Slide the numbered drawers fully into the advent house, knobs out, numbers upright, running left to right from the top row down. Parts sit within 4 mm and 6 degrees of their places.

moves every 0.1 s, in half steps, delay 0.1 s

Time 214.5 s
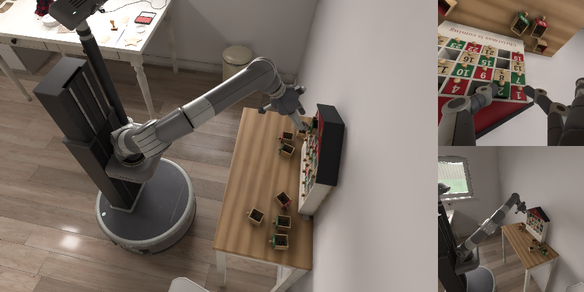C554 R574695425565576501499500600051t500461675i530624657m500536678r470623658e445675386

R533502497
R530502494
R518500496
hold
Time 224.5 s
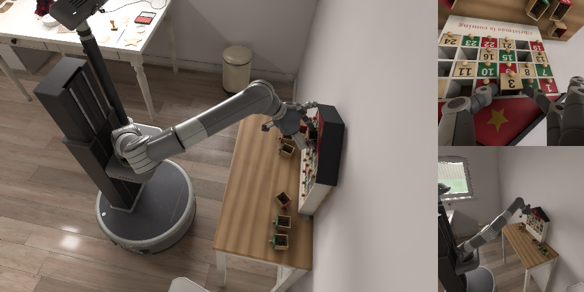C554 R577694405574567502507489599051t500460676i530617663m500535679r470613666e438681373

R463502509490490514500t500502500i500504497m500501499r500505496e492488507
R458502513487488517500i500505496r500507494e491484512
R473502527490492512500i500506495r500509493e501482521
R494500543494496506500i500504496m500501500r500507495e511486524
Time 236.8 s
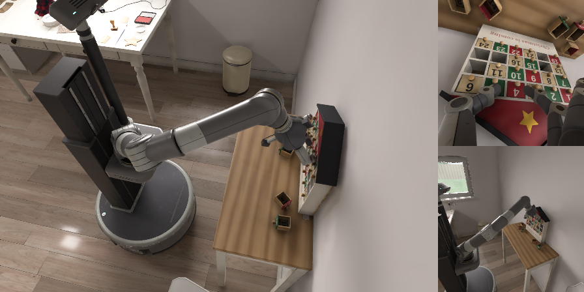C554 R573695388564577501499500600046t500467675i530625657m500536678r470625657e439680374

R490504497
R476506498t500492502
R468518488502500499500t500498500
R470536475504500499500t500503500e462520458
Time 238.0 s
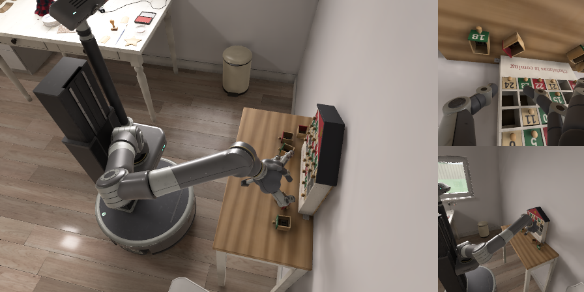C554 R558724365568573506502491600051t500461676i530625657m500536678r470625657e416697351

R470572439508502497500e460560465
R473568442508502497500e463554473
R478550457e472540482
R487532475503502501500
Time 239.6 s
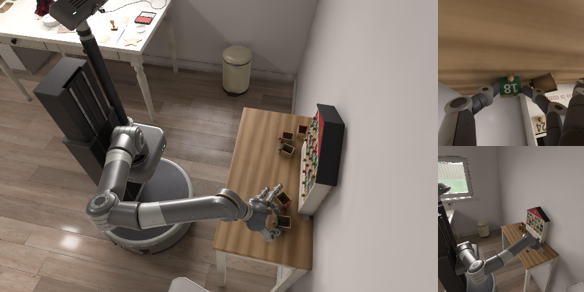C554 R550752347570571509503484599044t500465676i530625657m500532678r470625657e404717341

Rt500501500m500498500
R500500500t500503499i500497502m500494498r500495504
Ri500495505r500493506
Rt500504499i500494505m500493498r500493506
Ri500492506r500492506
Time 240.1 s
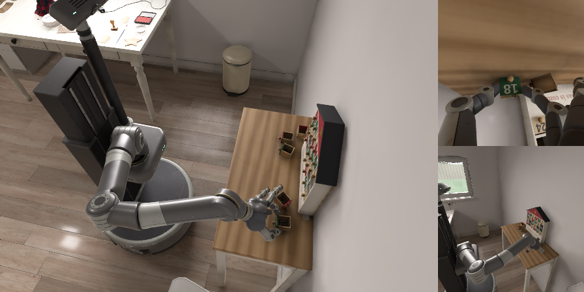C554 R550752348570571509503484599041t500466676i530621660m500530678r470620661e404717341

R500498500i500492506r500492506
R500484500i500493505r500492505
R500466500i500494504r500494504e503492503
R500446506
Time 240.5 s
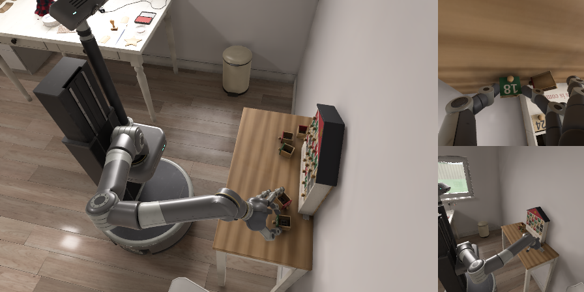C554 R550749347570571509503484599041t500466676i530612667m500530678r470611667e404716341

R505434513
R511428532499498498500i500498501r500499501
R516432552499496498500
R520432563499496496500e525466517
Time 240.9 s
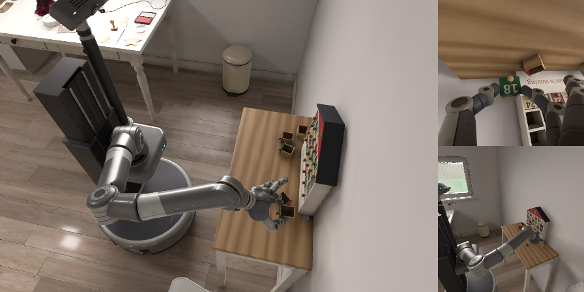C554 R552735353570571510502484599041t500466676i530609669m500530678r470609669e406709344

R523430564499496496500e528468518
R522438556e528468520
R521450548499498498500e526472518
R523468528e526484514
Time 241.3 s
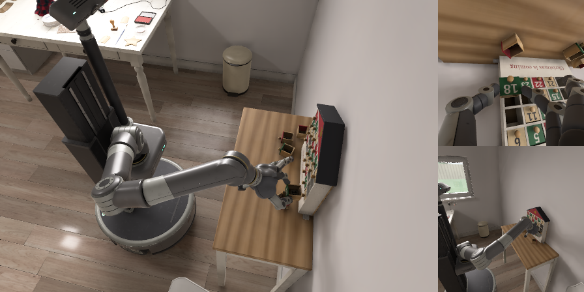C554 R557721366571569511500485599041t500466676i530608669m500530678r470608669e412701348

R524486508499498498500
R515496501
R504498501
hold
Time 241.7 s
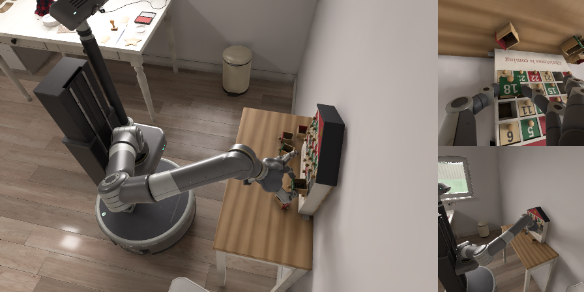C554 R561718368572569512498485599041t500466676i530608669m500530678r470608669e417699350

hold
R503500497
R507500495498502501500i500501500m500495499
R513502493i500502499m500496499r500502499
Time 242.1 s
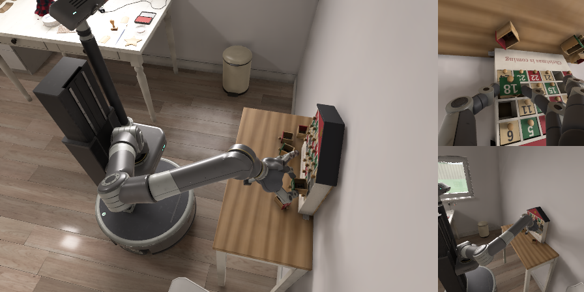C554 R561718368572569511499485599041t500466676i530608669m500530678r470608669e418699350

R516500490i500502499r500502498
R521502493500508500500t500503499i500502498r500503498
R525500504500514500500i500502498
R525500506500516500500i500503498r500503498
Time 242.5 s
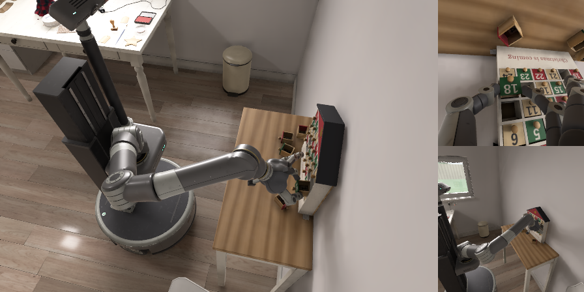C554 R565718367572569508503486599041t500466676i530610668m500531678r470611668e421698352

R523502498500514500500
R518500498i500502499m500496500
R513500500500504500500
R507500502500502500500
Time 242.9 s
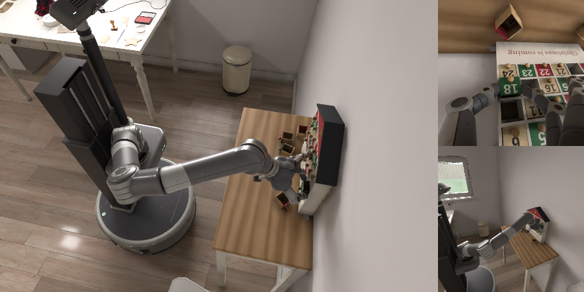C554 R570718367572569502511485598041t500466676i530613666m500531678r470613666e425696355

hold
Rr500501499
hold
Rt500502500m500497499
Rt500501500m500499500
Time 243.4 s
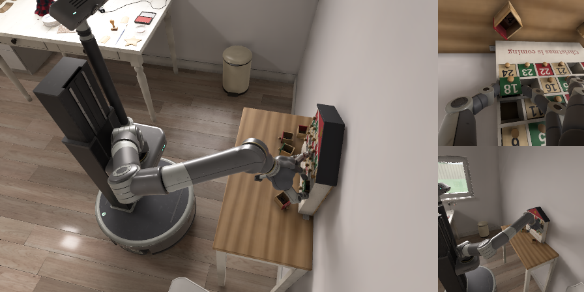C554 R570718367572569502511485598042t500466676i530613666m500531678r470614665e426695355

Rt500499500m500501500r500499501
Rt500498500m500502500
Rt500496500m500504500
Rt500496500
Rt500498500i500503498m500504500r500503498
Rt500499500i500507495m500502500r500507494
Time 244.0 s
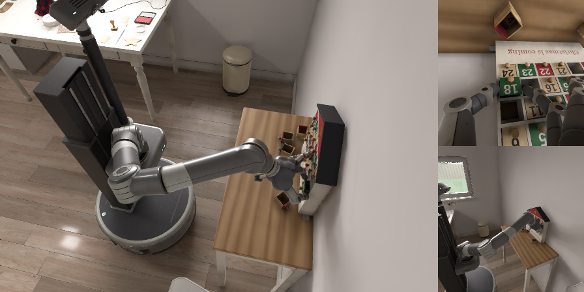C554 R570718367572569502511486598049t500463676i530613666m500535679r470613666e426695355

R498498501i500508493r500509493
R492498501497496503500i500507494r500508494
R484498502492492507500i500505496r500506496
R475496502484486510500i500504497e493488505
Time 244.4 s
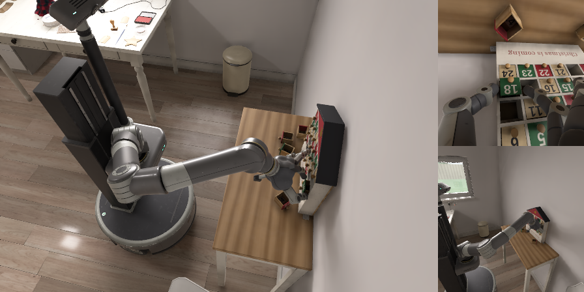C554 R569718367571571502509488599051t500462676i530622659m500536679r470623659e425695355

R468496505483484512500r500501499e492484507
R476498515487488511500e496482512
R489498527490492508500r500502498
R501498538
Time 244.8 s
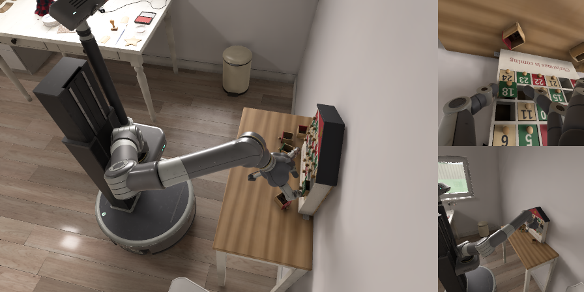C554 R563718370565576501500499600051t500462676i530625657m500536679r470623659e424691357

R510498539
R521502524r500503497
R530504506
R530502496
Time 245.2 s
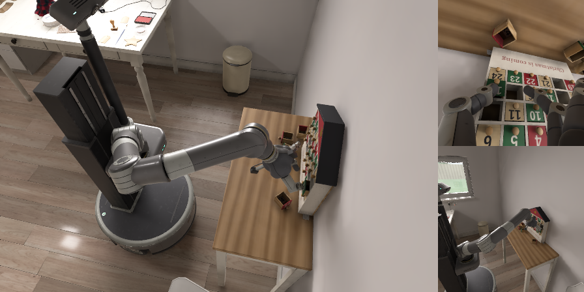C554 R567718376564577500499500600051t500462676i530624657m500536679r470622659e427689360

R526500495
R513502495
hold
R504500499
Rt500498501
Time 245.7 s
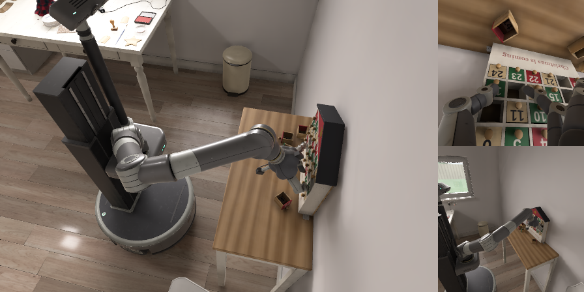C554 R571718375564577500500500600050t500463675i530624657m500536679r470622659e432690362

R500500500
R491500503
R480502509e481502488
R478506527e482500492
R486514543500502500500e489494500
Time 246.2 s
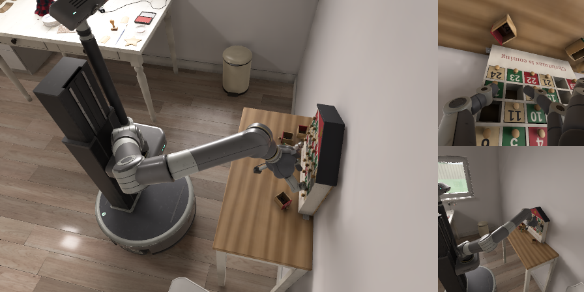C554 R568718377564577500499500600051t500462676i530624657m500536679r470622659e430690361

R498520566e503490509
R505526585500502500500e517486517
R508528593500504500500e523486524
R508528593500504500500e528486526
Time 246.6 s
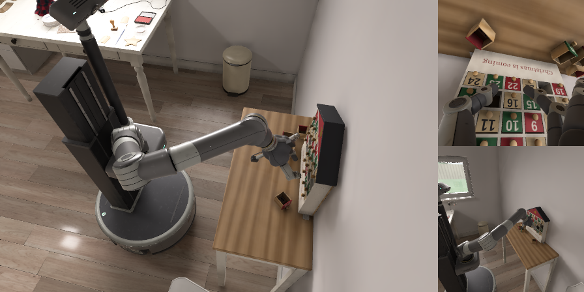C554 R568723393564577499501500600052t500461676i530624657m500536679r470622659e430688362

R508530593500504500500e532486529
R508528593500504500500e535486532
R508528593500504500500e537488533
R508530593e539490537
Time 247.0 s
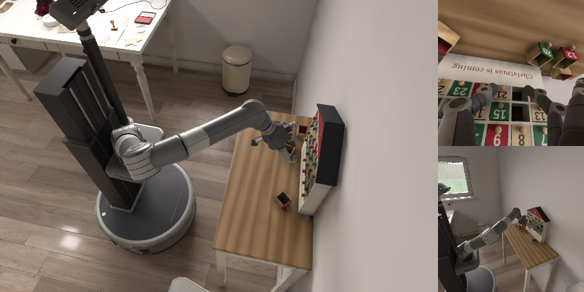C554 R570730414564577496505500600052t500461676i530624657m500536679r470622659e437684369

R507528595500502500500e540492541
R507528595500504500500e543494544
R508528595500504500500e547494547
R508528593e545496550
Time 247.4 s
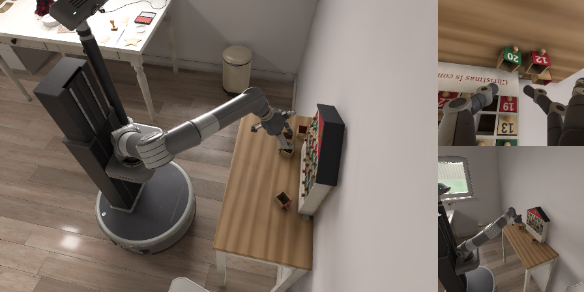C554 R571737435564577495508500600052t500461676i530624657m500536679r470622659e446682378

R506528589500502500500e544500550
R506526583500504500500e541504549
R505520562
R503512539
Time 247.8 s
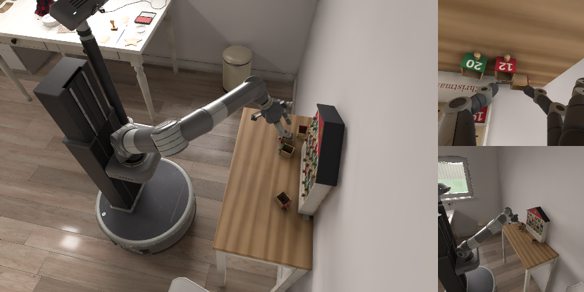C554 R573743454564577493511501599052t500461676i530624657m500536679r470622659e457682390

R502504516502500499500
R499500504
hold
hold
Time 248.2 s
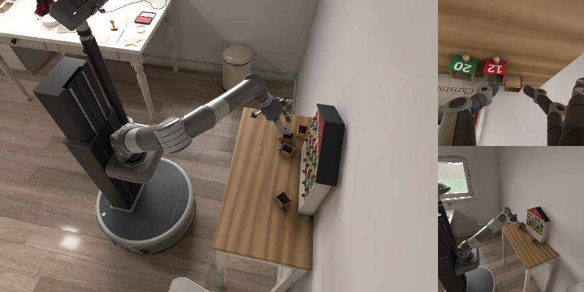C554 R573744457564577493511500599052t500461676i530624657m500536679r470622659e459682393

R495502493504500499500
R488502483510500499500
R477502472518500498500
R473504465524498496500
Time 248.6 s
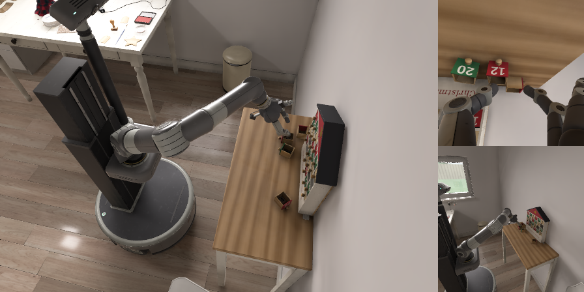C554 R571744455565576497511494599052t500461676i530624657m500536679r470622659e457683390

R478502468520498495500e467526433
R486502478514500497500
R493502492
hold
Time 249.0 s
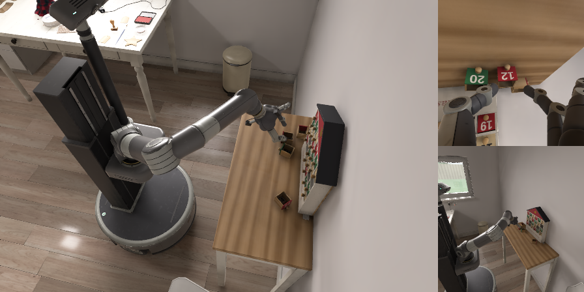C554 R567744449567574507510481598052t500461676i530624657m500536679r470622659e450687376

hold
R500512500494502496500
R501524502489504493500
R501532504489502493500
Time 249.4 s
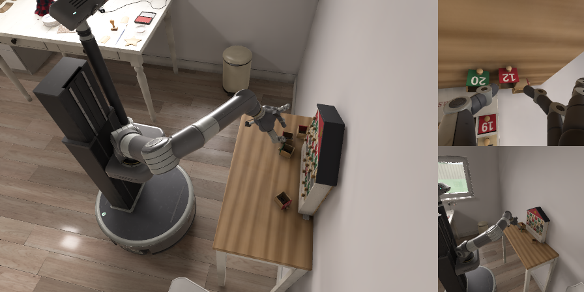C554 R567746449568573505511484598052t500461676i530624657m500536679r470622659e450687376

R502532499t500505499m500495499r500503498
R499522498t500506499m500494499
R500510500500502500500
Rt500505500m500495500
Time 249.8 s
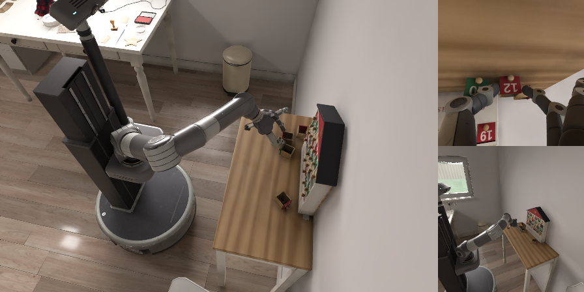C554 R567752449570571501511487598044t500465676i530624657m500532678r470624658e451686378

R501500502500500500500t500501500m500499500
Rt500503500i500498502m500495499r500496503
Rt500502499i500495504r500493506
Rt500503499i500494505m500494498r500493506
Ri500494505m500494499r500493505
